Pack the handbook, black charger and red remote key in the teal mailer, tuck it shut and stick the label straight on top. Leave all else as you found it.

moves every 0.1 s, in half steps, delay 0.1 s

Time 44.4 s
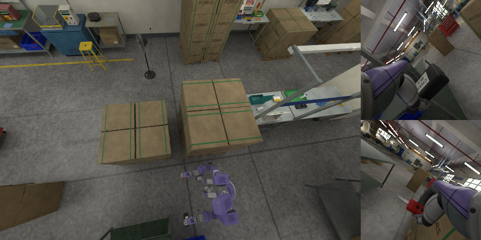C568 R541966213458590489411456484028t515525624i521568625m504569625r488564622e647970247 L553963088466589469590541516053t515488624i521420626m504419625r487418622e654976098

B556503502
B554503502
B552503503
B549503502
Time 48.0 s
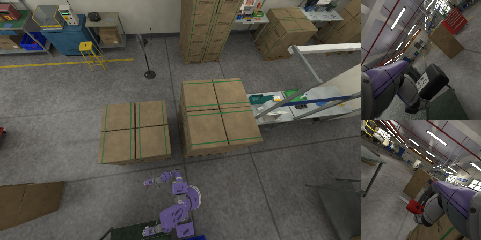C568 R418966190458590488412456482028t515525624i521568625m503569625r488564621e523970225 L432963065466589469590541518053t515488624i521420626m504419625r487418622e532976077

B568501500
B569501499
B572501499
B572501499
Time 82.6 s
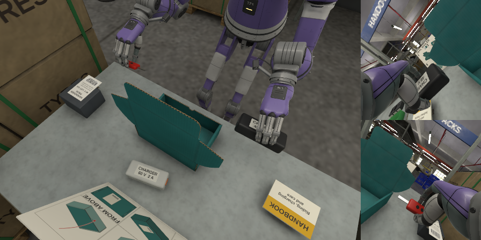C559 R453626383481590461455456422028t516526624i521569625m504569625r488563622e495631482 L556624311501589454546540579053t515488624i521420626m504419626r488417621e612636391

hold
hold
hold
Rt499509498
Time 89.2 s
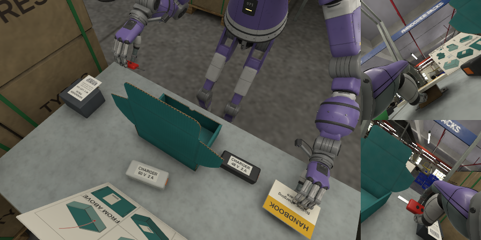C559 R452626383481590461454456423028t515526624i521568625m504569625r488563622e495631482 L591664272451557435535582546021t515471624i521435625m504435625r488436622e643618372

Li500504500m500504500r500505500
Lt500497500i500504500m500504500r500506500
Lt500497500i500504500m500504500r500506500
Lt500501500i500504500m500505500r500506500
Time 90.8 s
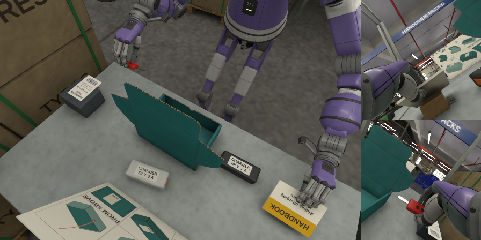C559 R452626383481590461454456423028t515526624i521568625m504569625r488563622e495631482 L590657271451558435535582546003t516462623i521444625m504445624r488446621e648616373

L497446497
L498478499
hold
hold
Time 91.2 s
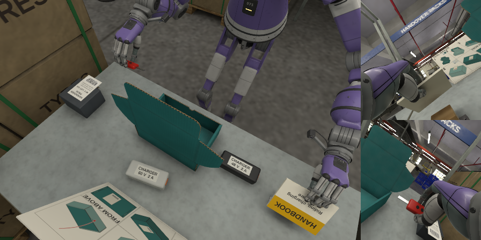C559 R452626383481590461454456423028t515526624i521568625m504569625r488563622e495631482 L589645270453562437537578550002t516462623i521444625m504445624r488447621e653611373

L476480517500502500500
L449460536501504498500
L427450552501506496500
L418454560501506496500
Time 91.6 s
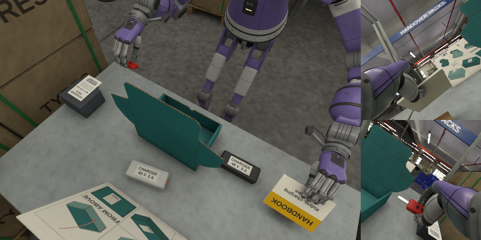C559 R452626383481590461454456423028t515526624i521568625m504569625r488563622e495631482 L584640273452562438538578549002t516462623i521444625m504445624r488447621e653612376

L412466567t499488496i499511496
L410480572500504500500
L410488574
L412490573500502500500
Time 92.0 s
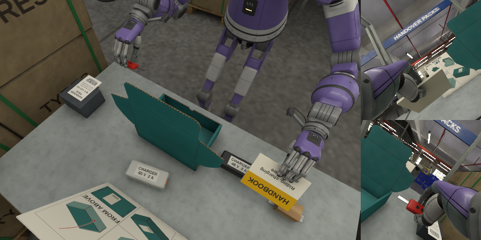C559 R452626383481590461454456422028t515526624i521568625m504569625r488563622e495631482 L566634287452564440541577549002t516462623i520444625m504445624r488447621e647622384

L410492574501502498500
L409492576501504498500
L410492572
L408494574503502499500
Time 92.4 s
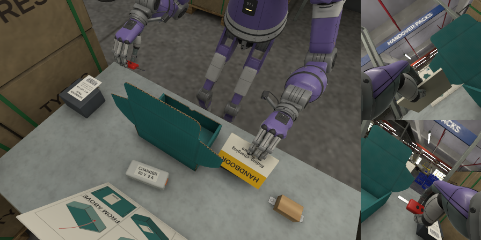C559 R452626383481590461454456423028t515526624i521568625m504569625r488563622e495631482 L548632302452564441543577548002t515462623i520445625m504445624r488447621e632633394

L402494570505502497500
L400492565506502495500e414518534
L398494558508502494500e422510513
L397494554511502493500e428504494
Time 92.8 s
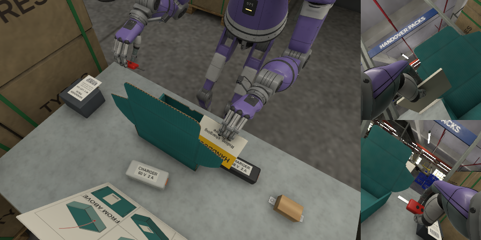C559 R452626383480590461454456423028t515526624i521568625m504569625r488563622e495631482 L531631314452566442544575550002t515462623i520445625m504445624r488447621e614639404

L394496550513502492500e431500480
L395500549513500492500e432494468
L404520537516500490500e447490456
L419542523518500489500e461488444
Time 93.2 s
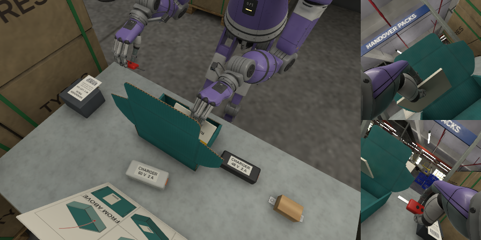C559 R452626383480590461454456423028t515526624i521568625m504569625r488563622e495631482 L509630325455573448548568555002t515462623i520445625m504445624r488447621e599639401

L447566502518502489500e486486433
L472580489516502490500e505484430
L488576484513500492500e514484442
L495558488508500494500e511488457
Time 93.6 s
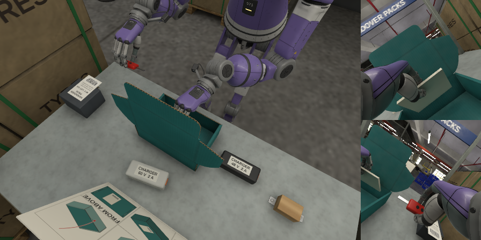C559 R452626383481590461454456423028t515526624i521568625m504569625r488563622e495631482 L495640329462582457553558562002t515462623i520445625m504445624r488447621e595636389

L499548496t499488496r500501500e512490468
L502538501503502499500e512494476
L502520501e507496485
Le502498494
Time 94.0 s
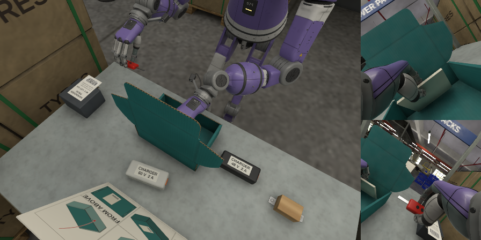C559 R452626383481590461454456423028t515526624i521568625m504569625r488563622e495631482 L494653327465585461555553565002t515462623i520445625m504445625r488446621e597634382

hold
hold
L507510511505500497500
L513518519508498494500t500490497i500508497e511500497
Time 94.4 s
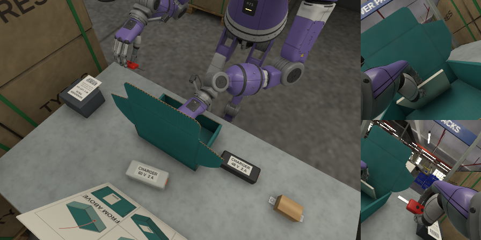C559 R452626383481590461454456423028t515526624i521568625m504569625r488563622e495631482 L494654327464585462555552565002t515463623i520445625m504445625r488446622e598634381

L514524521508498494500t500497499i500503499m500501500r500501500e512500495
L512522516508498494500t500500499i500499500m500499500r500499500
L507518511508496494500t500500499i500498500m500498500r500498500
L503512505506496494500t500500499i500497500m500497500r500497500
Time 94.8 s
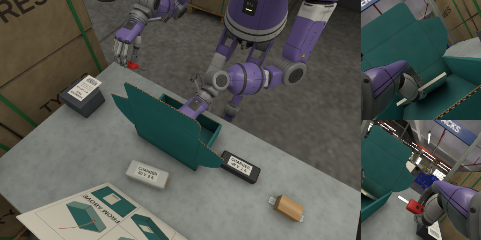C559 R452626383481590461454456422028t515526624i521568625m504569625r488563622e495631482 L496658330467588465556548568004t515465624i520446625m504445624r488446622e600634381

L499510502504494493500i500497500m500497500r500497500
L499510502504494495500t500504500i500493500m500492500r500492500
L501508503506494495500t501511500i500486500m500487500r500491500
L501508503506496495500t501519500i500480500m500481500r500487500e493496489
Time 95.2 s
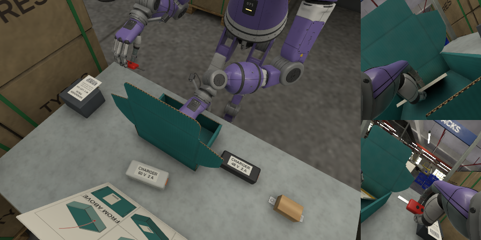C559 R452626383481590461454456423028t515526624i521568625m504569625r488563622e495631482 L497661332473591468555542572012t514468624i520441625m504441624r488442622e598634382

L499506502504496495500t501521500i501485501m500486501r500484500e493492481
L501508503504494493500t500517500i501493501r500488500
L501508503506494494500t500510499
L501508503506494495500i500501500
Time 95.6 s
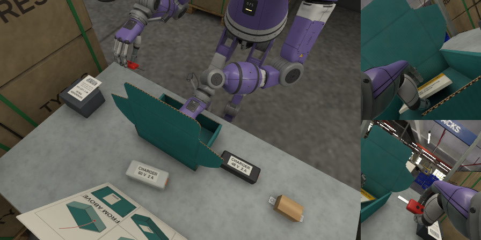C559 R452626383481590461454456423028t515526624i521568625m504569625r488563622e495631482 L498662332478593470554537575053t515490624i521422626m504423625r488424622e596633380

L501508503506496495500t500499500
L501510504506496494500t500493501e492496493
L503508505508498494500t500491501e494496492
L505508506508500494500t500492501
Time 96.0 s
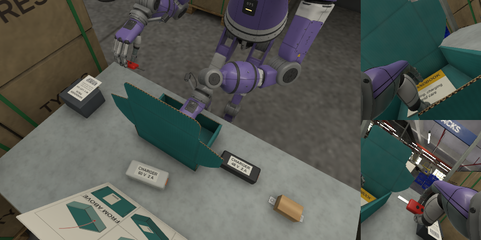C559 R452626383481590461454456423028t515526624i521568625m504569625r488563622e495631482 L498664333481595473553533578056t515493623i521423626m504422625r488423622e594633380

L505506506508500494500
L503506505508500494500
L503508505508500494500
L505508506508500494500
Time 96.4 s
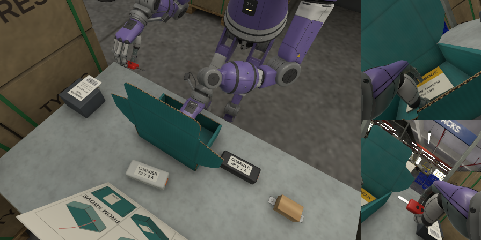C559 R452626383481590461454456423028t515526624i521568625m504569625r488563622e495631482 L499666335486597479554525580047t515484625i521423626m504422625r488423622e593632380

L505508506508500494500
L503506505508500494500
L501504503
hold
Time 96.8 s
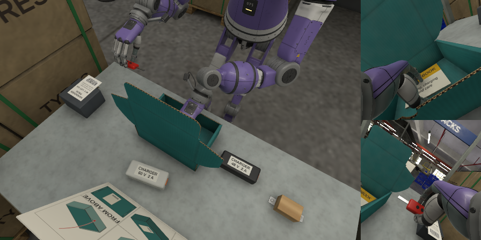C559 R452626383481590461454456423028t515526624i521568625m504569625r488563622e495631482 L500668336490598485555518582046t515484625i521423626m504422625r488423622e592632379

L502500501
hold
L500494500
L500466500e500494485
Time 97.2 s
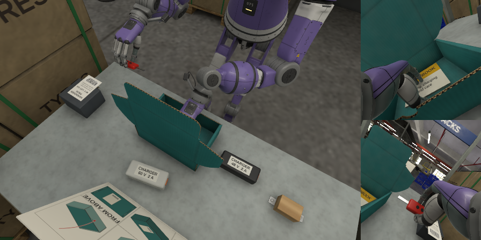C559 R452626383481590461454456423028t515526624i521568625m504569625r488563622e495631482 L500668336490598486555517582046t515484625i521423626m504422625r488423622e592632379

L500432500e499482462
L501406498e495476456
L506398494t500503500i500497500m500497500r500497500e492472453
L526408479t500508500i500491500m500492500r500491500e509476452
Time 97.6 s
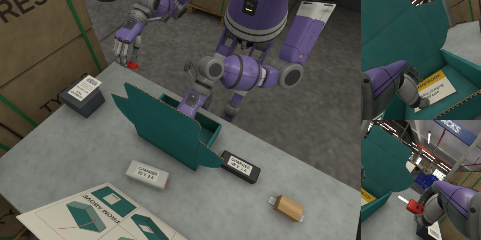C559 R452626383481590461454456423028t515526624i521568625m504569625r488563622e495631482 L500653336490598485555518582047t515484625i521423626m504422625r488422622e592629374

L551432459t500513500i500486500m500487500r500486500e533480456
L571460441t500513500i500487500m500488500r500487500e558484464
L580480431m500492500e572484470
L587492429e580484473
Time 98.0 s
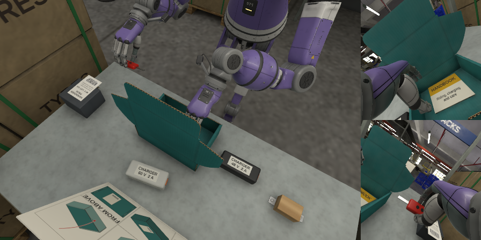C559 R452626383481590461454456423028t515526624i521568625m504569625r488563622e495631482 L509641329490598485555518582071t515496625i521410626m504410625r488409622e598625365

L585494430e579482477
L587494431499498497500e577478480
L584492432495498494500
L582492440490496486500
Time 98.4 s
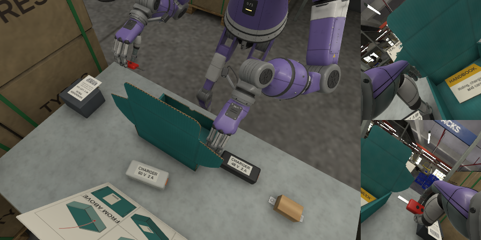C559 R452626383481590461454456423028t515526624i521568625m504569625r488563622e495631482 L529639313491598485555518582078t515500625i521407626m504407625r488406622e614621360

L574492452483494480500
L560492469479492474500
L543500482477490472500
L535520488481492475500
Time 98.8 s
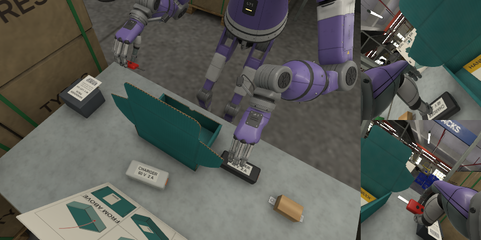C559 R452626383481590461454456423028t515526624i521568625m504569625r488563622e495631482 L544638304506596473554519582078t515500625i521407626m504407625r488406622e623617358

L528544490485494483500
L526562491491496489500
L519566493
L514564496e516506516
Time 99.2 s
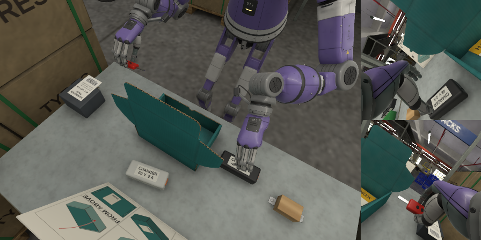C559 R452626383481590461454456423028t515526624i521568625m504569625r488563622e495631482 L550647301519592465553521582078t515500625i521407626m504407625r488406622e625618360

L509554497
L507530498
L503512499
hold
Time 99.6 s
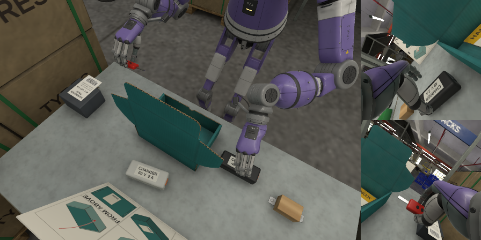C559 R452626383481590461454456423028t515526624i521568625m504569625r488563622e495631482 L552656301519592465553521582078t515500625i521407626m504407625r488406622e627619363

hold
L497522501500504500500
L496542501500508500500
L495550503
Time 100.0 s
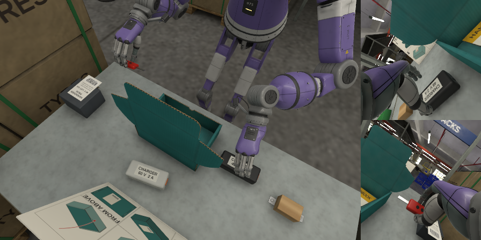C559 R452626383481590461454456423028t515526624i521568625m504569625r488563622e495631482 L552659301518592465554521581078t515500625i521407626m504407625r488406622e628620363

L496540501499504502500
L497538501
L500532500
L500520500
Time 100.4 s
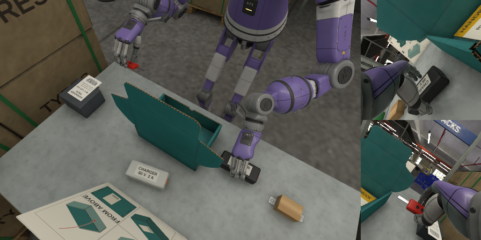C559 R452626383481590461454456423028t515526624i521568625m504569625r488563622e495631482 L551667301517592464556521580078t515500625i521407626m504407625r488406622e627622366

hold
hold
Lt500498500i500501500m500503500r500503500
Lt501493500i500507500m500508500r500508500
Lt501489500i500511500m500512500r500512500
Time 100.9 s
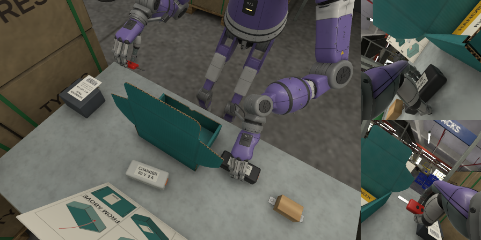C559 R452626383481590461454456423028t515526624i521568625m504569625r488563622e495631482 L551669301517592464556521580077t514500624i521407626m504408625r488408622e627622366

Lt501489500i500510500m500512500r500512500
Lt500489500i500511500m500502500r500501500
Lt500498500i500500499m500500499r500501500
Lt501482498i500507499m500504499r500503500
Lt502466493i499517497m501510498r500505499
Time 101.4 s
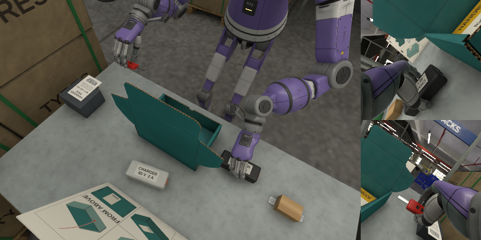C559 R452626383481590461454456423028t515526624i521568625m504569625r488563622e495631482 L551669301517592464556521580057t515490625i521418625m504417625r488417622e627622366

Lt503459489i499522496m501512497r500506499
Lm501512498r500507499
L501494498t504457487i500526495m500516497
L501470498
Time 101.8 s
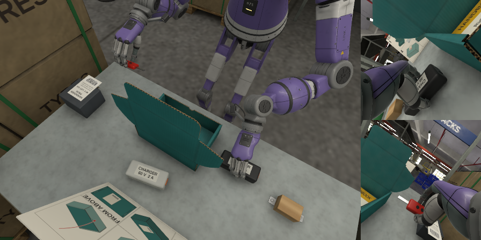C559 R452626383481590461454456423028t515526624i521568625m504569625r488563622e495631482 L551669301517592464556521580053t515487624i521419625m504419625r487418621e627622366

L500444500t503459488i500524495m500515497
L500424500t500463490i499520497m500512498e510478476
L500422500t499468493i499517498m501510499r500504500
L500448500t498473495i500514499m501508499r500503500
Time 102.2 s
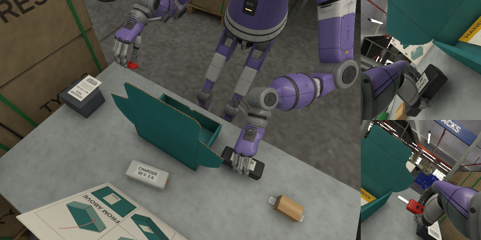C559 R452626383481590461454456423028t515526624i521568625m504569625r488563622e495631482 L551658301516592464556521580053t517488625i521420625m503420625r487420621e628620364

L500478500t498477496i500513499m501508499
Lt497479497i500511499m500507499r501503500
Lt497480497r501502500
L497492501t498475495i500513498m500508498r501503500
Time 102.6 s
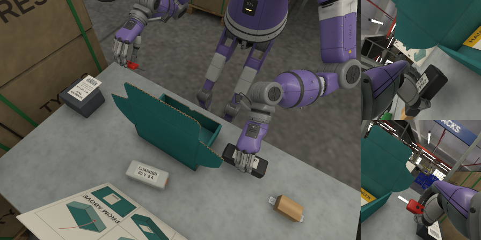C559 R452626383481590461454456423028t515526624i521568625m504569625r488563622e495631482 L551653301516592464556521580054t516489625i521420626m504420626r488419622e629618362

L487466507t500468493i500516497m500510498r500504499
L476438511t501463491i500519496m500511497
L452430514500498500500t502461490i499520496m500512497r500505499
L430442516501496498500
